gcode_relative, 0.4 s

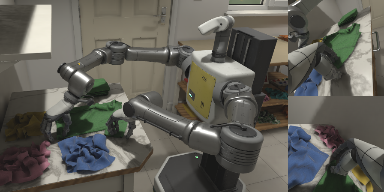R 783 68 820, 8 3 -100, 95 30 9, 36, tips 14 25 134, 25 77 136, 7 77 135, -11 78 131. L 535 121 824, 6 -7 -100, -64 76 -9, 42, tips 14 -22 134, 25 -80 135, 7 -79 135, -11 -80 132. Base. Camera 739 922 1457, -30 -82 -49, -95 31 5

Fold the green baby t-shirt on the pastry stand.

T1 G91 G1 X0.0 Y0.0 Z-1.9 A0.0 B0.0 C0.0 S26.3
T1 M100 (thumb) 1.4 5.5 -1.0
T1 M100 (index) 0.0 -3.8 -0.5
T1 M100 (middle) 0.0 -2.3 -0.5
T1 M100 (ring) 0.0 -4.7 0.0
T2 G91 G1 X0.0 Y-0.5 Z-0.9 A0.0 B0.0 C0.0 S33.1
T2 M100 (thumb) 1.0 -5.6 -0.5
T2 M100 (index) 0.0 2.1 0.0
T2 M100 (middle) 0.0 1.4 0.0
T2 M100 (ring) 0.0 4.1 0.0
